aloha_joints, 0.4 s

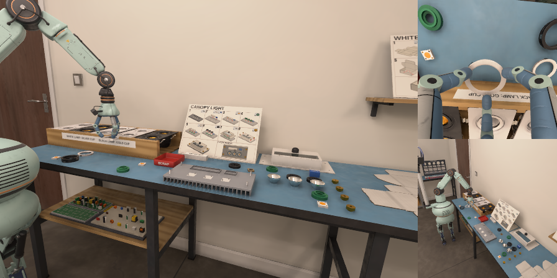R joints 133 38 106 9 42 -113, -356 -363 928, 0 0 -100, 89 -45 0, 56, tips 0 -36 146, 30 17 146, -32 17 146. Torso joints 273. Base. Camera -1103 465 1150, 29 -93 -22, -95 -30 3
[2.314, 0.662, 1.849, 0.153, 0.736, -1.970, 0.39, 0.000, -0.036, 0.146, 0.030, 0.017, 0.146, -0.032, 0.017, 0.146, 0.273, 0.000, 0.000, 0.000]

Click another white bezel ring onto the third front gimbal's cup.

[2.133, 0.660, 1.795, 0.172, 0.772, -1.799, 0.29, 0.000, -0.031, 0.144, 0.020, 0.012, 0.143, -0.022, 0.013, 0.143, 0.273, 0.000, 0.000, 0.000]
